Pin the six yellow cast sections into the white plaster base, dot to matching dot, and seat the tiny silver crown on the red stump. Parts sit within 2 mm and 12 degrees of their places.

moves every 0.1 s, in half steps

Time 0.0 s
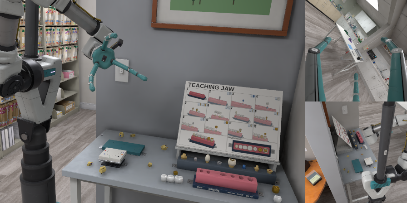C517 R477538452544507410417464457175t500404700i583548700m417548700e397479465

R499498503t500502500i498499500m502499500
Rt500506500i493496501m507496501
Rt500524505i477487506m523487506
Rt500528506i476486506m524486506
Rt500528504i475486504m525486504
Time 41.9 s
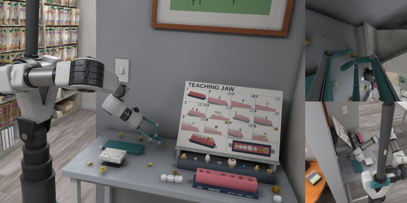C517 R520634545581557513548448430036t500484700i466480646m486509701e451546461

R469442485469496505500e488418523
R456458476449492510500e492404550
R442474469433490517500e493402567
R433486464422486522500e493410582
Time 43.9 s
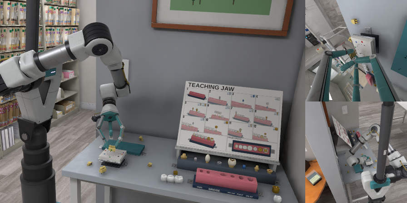C517 R466629504517558421581538545035t500484700i466480646m486509701e451521501

R487512495492498512500
hold
hold
hold
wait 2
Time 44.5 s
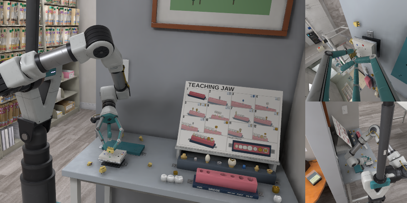C517 R465631504516557419579541545035t500484700i466480646m486509701e452523502

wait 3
R499500503497498499500
R499502503494494496500
R500506504489492496500
R498506505489490496500e508522523
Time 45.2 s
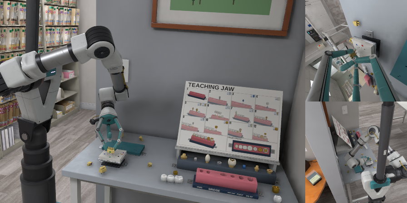C517 R465631504519554418579542546035t500484700i466480646m486509701e452524504

R498506505492492497500e510526508
R499506503495494498500e512530497
hold
hold
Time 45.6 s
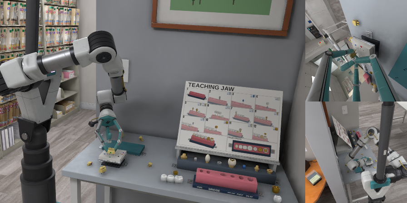C517 R465632504522551417578542547035t500484700i466480646m486509701e454528505

hold
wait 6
R496500502
R496502502
R496504502499500498500
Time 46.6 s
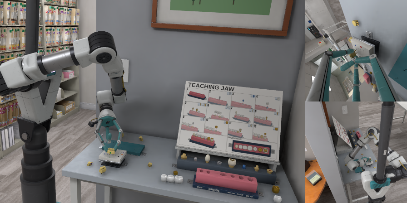C517 R465633504523551417578542547035t500484700i466480646m486509701e454529505

R496506502
R498506501
R498504501
hold
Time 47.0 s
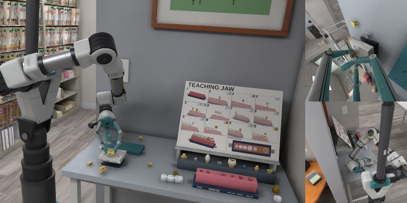C517 R465634504523551417578542547035t500484700i466480646m486509701e455530506

hold
hold
R499500503
R499502503
R498504501
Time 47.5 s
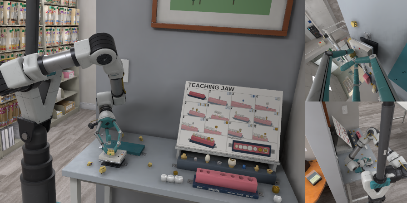C517 R465634504523551417578542547035t500484700i466480646m486509701e455530506

R498506501
hold
R499504503
hold
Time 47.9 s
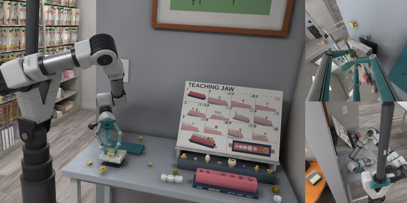C517 R465635504523551417578542547035t500484700i466480646m486509701e455531506

hold
hold
Rt500499500m498501500
hold
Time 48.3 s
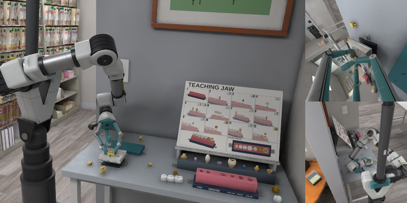C517 R465635504523551417578542547036t500484700i466480646m485509701e455531506

hold
Rt500499499m498501500
hold
Rt500499499
Rt500498500m498501499
Rt500497500
Rt500497500
Rt500497500
Rt500497500
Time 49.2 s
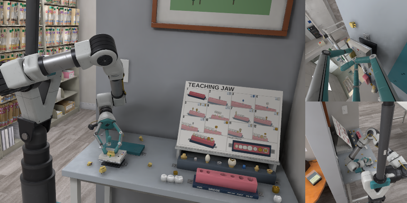C517 R465635504523551417578542547043t500478699i466480646m481511700e455531506

Rt500497501
Rt500498500
Rt500499500
R499496503
R498490505
R496480511502500499500
R496466515
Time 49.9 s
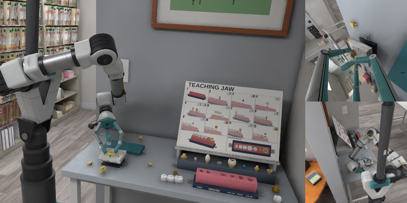C517 R465634504523551417578541547045t500476699i466480646m481511700e455530506

R498460521508506494500
R505458526518514487500
R516466530532526479500
R525478537547538472500
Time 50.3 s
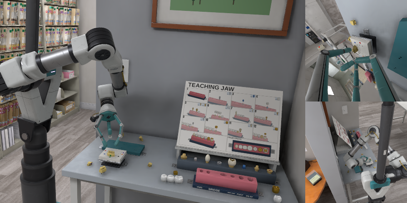C517 R465628509521557421583532545045t500476699i466480646m481511700e453525502

R531488541556550468500
R535494543561558466500
R537496543562564468500
R537496543559566471500e488508409
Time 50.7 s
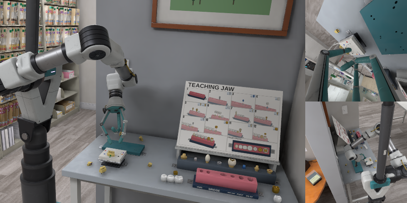C517 R470629517511579440598503521045t500476699i466480646m481511700e451523487

R537498543557570476500e487514414
R538500544555574482500
R538500544556576488500
R537502543554578493500
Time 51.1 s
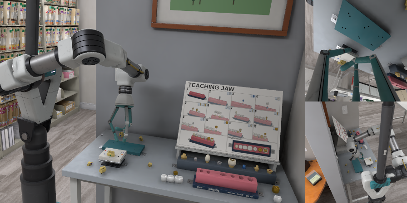C517 R476630526500594467597491477045t500476699i466480646m481511700e450526472

R537502543550580499500
R537504543548582505500
R537504543547582512500e493558440
R539506542545580517500
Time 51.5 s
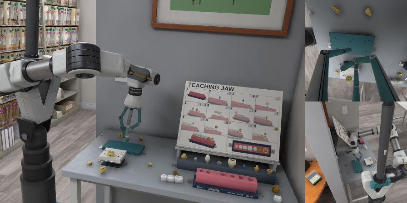C517 R482631535489599498574507433045t500476699i466480646m481511700e449536461

R539506542544580524500
R537508543542580529500
R537510543538578536500
R537510543536576541500
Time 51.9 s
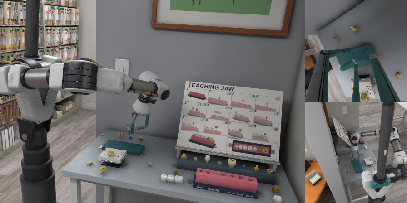C517 R488632544480593529533535412045t500476699i466480646m481511700e448548454

R535512543537574547500
R535512543535570552500
R534516542532564556500e498590496
R531520541528558553500e502586505
